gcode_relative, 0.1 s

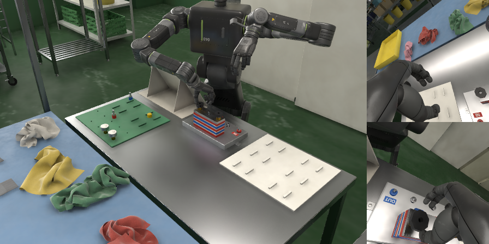R 332 53 150, 0 0 -100, -80 60 0, 49, tips 7 13 123, 24 78 125, 7 77 126, -10 40 66, -22 39 60. L 400 241 385, 0 0 -100, -98 18 0, 46, tips 15 -16 124, 24 -77 125, 6 -78 125, -10 -40 66, -22 -39 59. Base. Camera 1728 618 968, -77 -37 -52, -43 90 -2

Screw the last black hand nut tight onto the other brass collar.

T1 G91 G1 X-6.3 Y-3.7 Z0.1 A0.0 B0.0 C0.0 S51.7
T1 M100 (thumb) 1.6 0.5 0.2
T2 G91 G1 X0.0 Y0.0 Z0.0 A0.0 B0.0 C0.0 S46.0
